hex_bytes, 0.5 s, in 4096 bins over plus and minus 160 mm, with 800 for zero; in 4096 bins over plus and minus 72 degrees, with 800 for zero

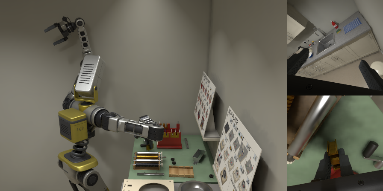R 31 902 1804, 16 97 19, -76 0 65, 18. L -602 182 1932, -89 42 -20, 21 75 63, 110. Base. Camera 1806, 0 29 96, 100 1 0

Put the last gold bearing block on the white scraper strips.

3C59904CF812803846FFF800800800800800800000800800800
